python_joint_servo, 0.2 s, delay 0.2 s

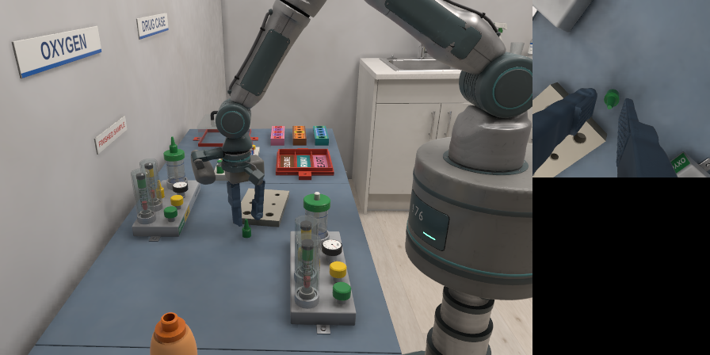R joints 14 49 101 0 31 66, 569 -138 51, -1 0 -100, 99 17 -1, 32. Torso joints 239. Base. Camera 722 763 549, -22 -89 -40, -97 24 -2
arm.servo_j([0.251, 0.850, 1.756, -0.003, 0.545, 1.156])
arm.gripper.move(0.032)
torso.move(0.239)
base.move(0.000, 0.000, 0.000)

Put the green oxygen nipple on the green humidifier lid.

arm.servo_j([0.251, 0.915, 1.753, -0.008, 0.477, 1.160])
arm.gripper.move(0.027)
